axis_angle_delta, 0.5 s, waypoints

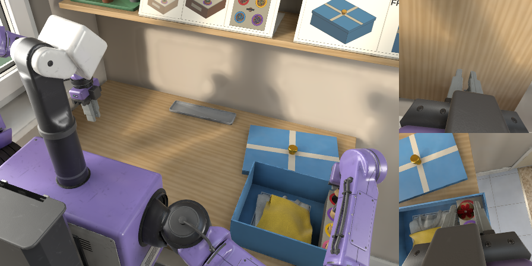R 411 -554 125, 53 0 -85, 0 -100 0, 34. L 438 257 112, 1 -9 -100, -100 0 -1, 16. Base. Camera -329 -423 841, 72 28 -64, 37 -93 1

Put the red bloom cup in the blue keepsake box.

right position: 0.0 0.0 -1.9; rotation: -0.98 -0.21 0.05 0.1; gripper: 2.8
left position: 0.0 0.0 0.0
base: 0.0 0.0 0.0
